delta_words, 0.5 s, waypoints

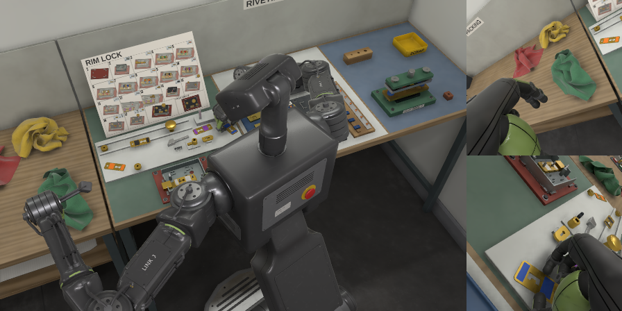R -53 1344 1276, 1 100 1, -76 1 -65, 17, tips 17 21 107, 18 61 108, 6 44 69, -10 40 61, -21 39 55. L -483 1069 693, 1 100 1, 60 0 -80, 79, tips 15 0 124, 24 -94 126, 7 -94 125, -10 -40 66, -21 -39 60. Base. Camera 2169, -2 76 65, 100 2 0

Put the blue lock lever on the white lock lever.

R up 20 tipaway 0 close 15t500503498i500495498m500501495r499502497l500501498 L right 0 open 1t500500500i500500500m500500500r500500500l500500500 B500500500
